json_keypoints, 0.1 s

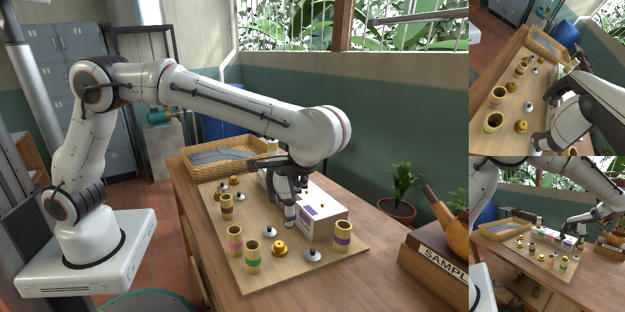R 611 -30 167, 2 4 -100, -12 99 3, 81, tips 22 15 177, 34 117 178, 9 118 178, -14 57 94, -30 55 85. Base. Camera 518 -566 568, -3 91 -42, 100 0 -7
{"arm": {"points": [609.3, -34.7, 286.7, 617.4, -80.2, 165.0, 604.8, 19.6, 168.5], "thumb": [21.6, 15.5, 176.8], "index": [33.7, 117.4, 178.2], "middle": [9.0, 117.5, 177.9], "ring": [-14.3, 56.9, 94.1], "little": [-30.5, 55.5, 85.1]}, "base": [0.0, 0.0, 0.000]}

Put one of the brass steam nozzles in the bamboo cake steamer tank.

{"arm": {"points": [607.8, -37.6, 264.6, 616.6, -87.8, 144.8, 600.1, 11.8, 144.4], "thumb": [21.7, 15.4, 176.8], "index": [33.7, 117.3, 178.2], "middle": [9.0, 117.7, 178.0], "ring": [-14.5, 57.7, 93.7], "little": [-29.8, 55.5, 84.4]}, "base": [-0.1, 0.2, 0.000]}
